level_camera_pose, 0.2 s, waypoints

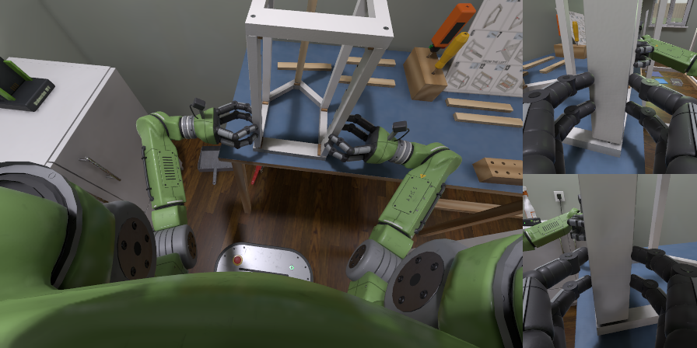R 190 444 335, -94 -1 34, 34 0 94, 39, tips 19 -28 146, 18 28 146, -18 28 146, -18 -28 146. L -24 442 365, 100 1 8, 8 0 -100, 35, tips 18 26 145, 18 -25 145, -18 -25 145, -18 26 146. Base. Camera 550, 0 90 44, 100 0 0
R548611334406499534534500594039t500500500i500500500m500500500r500500500 L494610341600501508508500400035t500500500i500500500m500500500r500500500 B500500500

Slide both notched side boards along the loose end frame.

R548611334406499534534500594024t500526491i500464484m500463484r500536485 L495610341600501507507500400059t500512501i500486501m500485501r500514501
